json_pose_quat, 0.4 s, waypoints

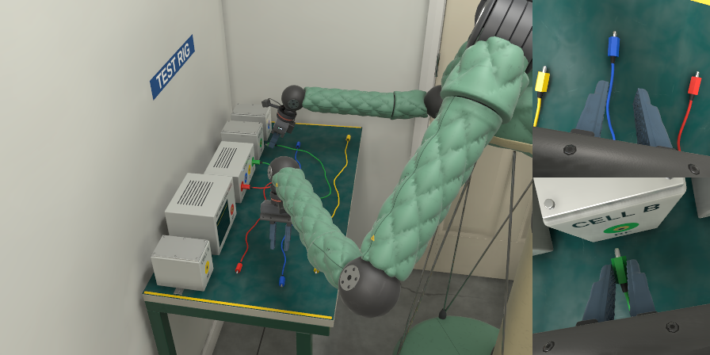R 829 -189 839, 40 10 -91, 26 -97 0, 14. L 547 327 863, -9 39 -92, 97 24 0, 28. Base. Camera 23 1317 1878, 40 -72 -57, -89 -46 -5
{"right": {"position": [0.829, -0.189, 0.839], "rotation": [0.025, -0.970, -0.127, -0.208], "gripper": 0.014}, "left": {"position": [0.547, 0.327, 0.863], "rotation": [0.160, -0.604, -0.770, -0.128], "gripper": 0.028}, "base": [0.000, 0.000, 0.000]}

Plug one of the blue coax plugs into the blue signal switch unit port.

{"right": {"rotation": [0.025, -0.970, -0.126, -0.208], "gripper": 0.000}, "left": {"position": [0.524, 0.364, 0.833], "rotation": [0.172, -0.552, -0.808, -0.115]}}
